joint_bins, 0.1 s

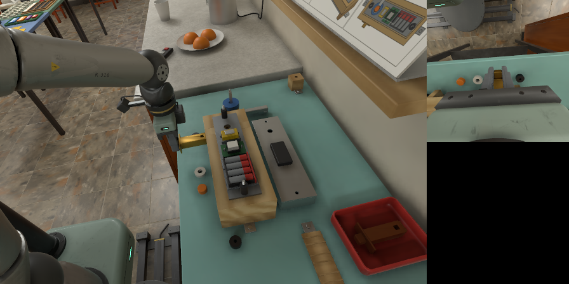R joints -31 8 18 114 -2 59 -131, 321 305 60, -1 0 -100, -1 100 0, 17. Torso joints 409. Camera 423 -174 524, 0 70 -71, 98 -13 -13

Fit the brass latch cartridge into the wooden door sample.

129 130 127 126 128 128 127 1 128
